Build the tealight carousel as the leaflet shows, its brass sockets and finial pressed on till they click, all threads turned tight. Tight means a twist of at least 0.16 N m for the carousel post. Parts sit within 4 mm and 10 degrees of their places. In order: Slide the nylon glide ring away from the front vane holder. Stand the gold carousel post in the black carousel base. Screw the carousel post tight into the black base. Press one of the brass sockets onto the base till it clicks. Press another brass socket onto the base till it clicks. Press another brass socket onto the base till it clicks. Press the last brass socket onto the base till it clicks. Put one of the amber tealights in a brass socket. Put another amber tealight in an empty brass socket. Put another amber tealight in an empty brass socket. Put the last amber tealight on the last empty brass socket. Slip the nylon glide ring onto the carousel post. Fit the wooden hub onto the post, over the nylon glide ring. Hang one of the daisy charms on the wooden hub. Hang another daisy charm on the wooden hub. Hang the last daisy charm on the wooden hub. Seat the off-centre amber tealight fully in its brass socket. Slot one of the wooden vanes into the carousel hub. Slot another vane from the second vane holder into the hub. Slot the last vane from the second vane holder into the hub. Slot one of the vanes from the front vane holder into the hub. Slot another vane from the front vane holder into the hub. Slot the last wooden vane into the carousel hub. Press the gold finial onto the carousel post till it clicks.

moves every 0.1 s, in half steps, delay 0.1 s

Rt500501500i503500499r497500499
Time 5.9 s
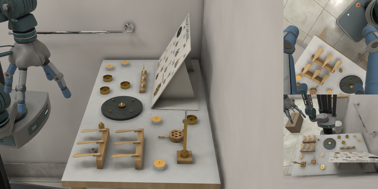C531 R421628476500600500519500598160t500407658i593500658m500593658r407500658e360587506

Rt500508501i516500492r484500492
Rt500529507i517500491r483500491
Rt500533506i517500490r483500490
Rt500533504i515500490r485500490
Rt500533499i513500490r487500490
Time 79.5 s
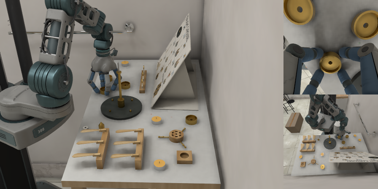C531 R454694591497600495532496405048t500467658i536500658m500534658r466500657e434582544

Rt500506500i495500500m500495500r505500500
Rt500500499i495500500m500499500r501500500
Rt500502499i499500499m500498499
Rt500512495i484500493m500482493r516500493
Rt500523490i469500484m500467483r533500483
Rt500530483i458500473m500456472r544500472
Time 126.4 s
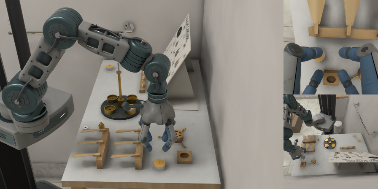C531 R509681477498600496573504568052t500464658i536500658m500536658r464500657e444586490

R507508460496512498500
hold
hold
hold
hold
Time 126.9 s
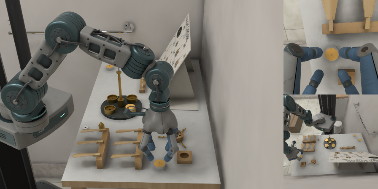C531 R510683470499600494578505563052t500464658i536500658m500536658r464500657e446589487

R500528500
R500552500
R500556500
R498542500
R498522500
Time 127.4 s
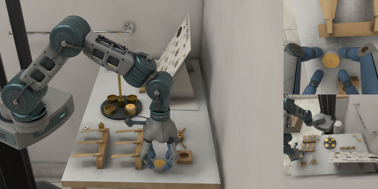C531 R510692470499600494578505563052t500464658i536500658m500536658r464500657e449591487

R500508500
hold
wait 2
Rt500505500i495500500m500495500r505500500
hold
Rt500505500i495500500m500495500r505500500
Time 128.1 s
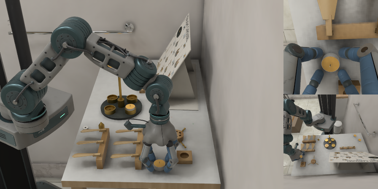C531 R510694470499600494578505563048t500466658i534500658m500534658r466500657e450592486

Rt500505500i495500500m500495500r505500500
Rt500505500i495500500m500495500r505500500
Rt500505500i495500500m500495500r505500500
Rt500505500i495500500m500495500r505500500
Rt500501500i499500500m500499500r501500500
Rt500503499i494500498m500494498r505500498
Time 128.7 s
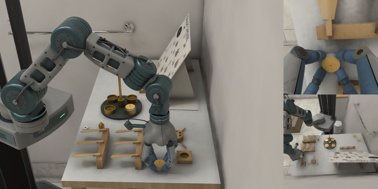C531 R510694470499600494578505563035t500474658i527500658m500527658r473500658e450592486

R500500500t500506496i490500495m500490495r510500495
Rt500509496i487500494m500487494r513500494
Rr512500495
Rt500507497
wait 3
R500486500
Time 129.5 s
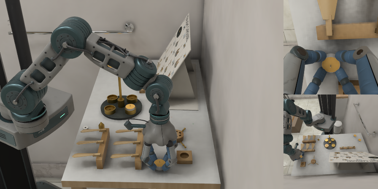C531 R510694470499600494578505563032t500475657i526500657m500526657r474500657e450592486

R500462502500502500500
R500452518500504500500e480486508
R497460546500510500500
R497472576500516500500
R496480600502518500500
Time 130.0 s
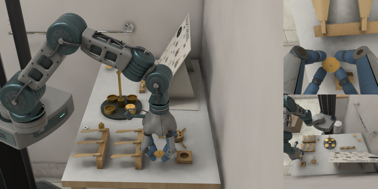C531 R510686474499600494580504560032t500475657i526500657m500526657r474500657e446589488

R496480610502520500500
R494478612500522500500
R494476614500524500500
R496474614502524500500
R496472610502524500500
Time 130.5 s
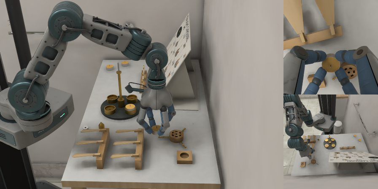C531 R509680502499600494590504543032t500475657i526500657m500526657r474500657e444584501

R494470610500524502500
R492468610500524502500
R490466610502522500500
R486466608504522498500
R482466606504524498500
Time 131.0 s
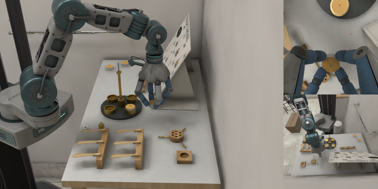C531 R507672531497600495597504523032t500475657i526500657m500526657r474500657e444582513

R476472608502524498500
R466482607502522500500
R454502599500520502500
R442526585498520504500
R439548565498514502500e493508526
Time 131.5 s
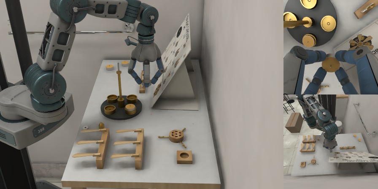C531 R499667559498600496600502502032t500475657i526500657m500526657r474500657e442580524

R441564541500506502500e494510516
R452568513
R468562497
R484544490502500500500
R494520492
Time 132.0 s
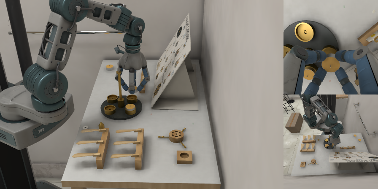C531 R486682568496600495600504496032t500475657i526500657m500526657r474500657e441582529

hold
hold
hold
R500500498
R500504500
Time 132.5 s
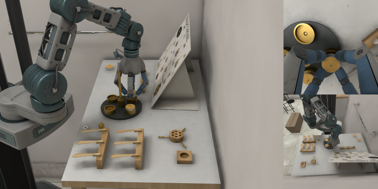C531 R485685567496600496600504496032t500475657i526500657m500526657r474500657e442582529

R500510500
R500512500
R500512500
R500510500
R500512500
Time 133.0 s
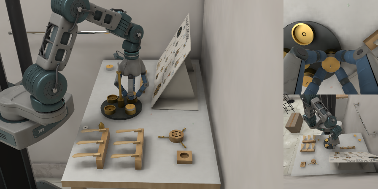C531 R485687567496600496600504496032t500475657i526500657m500526657r474500657e442583530

R500510500
hold
hold
R498500500t500504499i493500497m500493497r507500497
R500496500t500501500i499500500m500499500r501500500
R506480506t500498500i502500500m500502500r498500500
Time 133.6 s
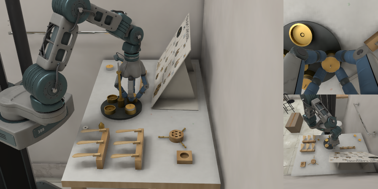C531 R485688567496600496600504496033t500474657i526500657m500526657r474500657e443583530

R510462514500498500500t500496500i504500500m500504500r496500500
R499462530502490500500t500492500i508500500m500508500r492500500
R485474544504480500500t500492500i508500500
R471482561506472498500
R465484571508466496500
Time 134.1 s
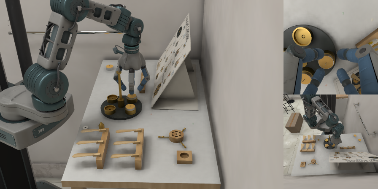C531 R485682573496600497600504503047t500467657i533500657m500533657r467500657e441582531

R461486573508464496500
R463488571508464496500
R463492571508464494500
R463494569510464494500
R463496569508462494500
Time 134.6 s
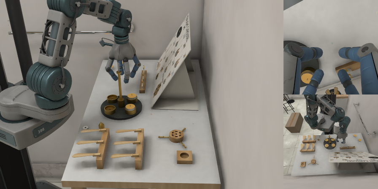C531 R475678592500600503594499534052t500465657i535500657m500535658r465500657e438581537

R463500569508462494500
R463504569508464494500
R463506567508464492500
R463510567508464492500
R463514569506464490500
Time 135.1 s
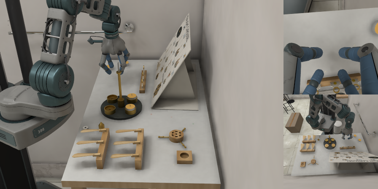C531 R465679611503599511577490563052t500465657i535500657m500535658r465500657e435582545

R465518571506464490500
R465520571506464490500
R467522571506464490500
R469522571506466490500
R473518563506472490500
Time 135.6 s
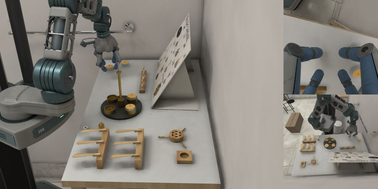C531 R456683629507598518551481584052t500464657i535500657m500535658r465500657e433585557

R481512550504478492500
R487504528502488496500
hold
hold
hold
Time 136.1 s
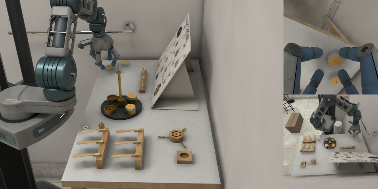C531 R452686640509597522535477591052t500464657i535500657m500535658r465500657e432588565

hold
Rt500510503i499500500m500504500
Rt500513501
Rt500522493m500503500
Rt500528486
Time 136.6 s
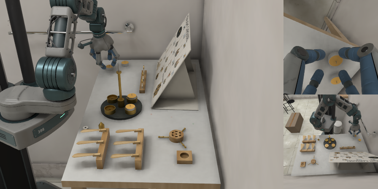C531 R452686640509597522535476590045t500474659i535500657m500538658r465500657e432588564

R500500500t500526484
Rt500522486
Rt500519487
Rt500516488
Rt500515487
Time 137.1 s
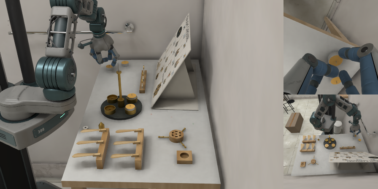C531 R452686640509597522535476590009t500511637i535500657m500539658r465500657e432588564

Rt500514486
Rt500511489
hold
hold
R506514510
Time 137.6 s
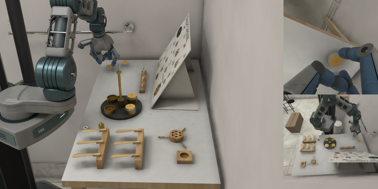C531 R452686640509597522535476590000t500528621i535500657m500539658r465500657e432588564

R510528520502498500500
R510532524
R508524520
R506520516e506520518
R506518514e504518512
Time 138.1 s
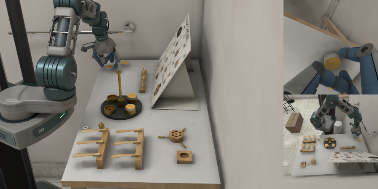C531 R454692645508597523535476591000t500528621i535500657m500539658r465500657e433591570

R504512508
hold
hold
hold
hold
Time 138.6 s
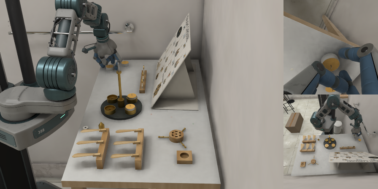C531 R454694647509597523535476591000t500528621i535500657m500539658r465500657e434594572

Ri492500501r508500501
hold
Ri491500500r509500500
Rr506500499
Ri496500499r504500499
Ri494500498r507500498
Ri492500498r510500498
Ri490500497r512500497
